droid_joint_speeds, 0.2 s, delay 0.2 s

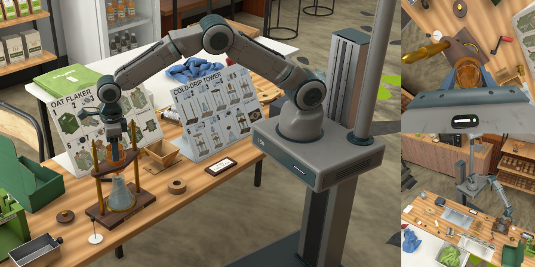R joints 16 49 -4 72 4 59 -3, 663 -200 230, 1 0 -100, -31 -95 0, 55. Torso joints 609. Base. Camera 1141 1081 1119, -45 -72 -52, -85 53 0

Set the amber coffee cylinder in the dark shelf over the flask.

[0.00, 0.04, 0.00, 0.01, 0.00, -0.04, 0.00, 0.59, 0.000, 0.000, 0.000, 0.00]
